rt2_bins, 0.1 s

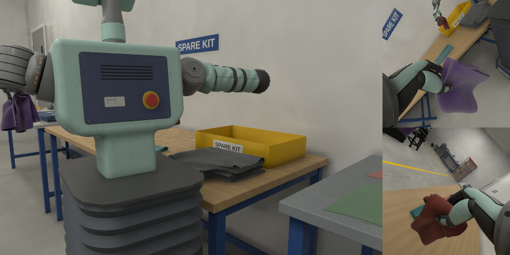R 396 -366 252, 19 11 -97, 84 49 22, 15, tips 14 22 105, 18 50 105, 3 50 105. L 505 245 282, 0 0 -100, -14 99 0, 7, tips 11 -35 104, 19 -56 105, 2 -52 111. Base. Camera -745 250 349, 83 -53 -16, -54 -84 0

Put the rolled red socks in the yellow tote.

0 120 118 128 128 128 124 254 128 128 128 128 128 128 128 128 128 128 128 128 128 128 128 255 128 128 128 128 128 128 128 128 128 128 128 128
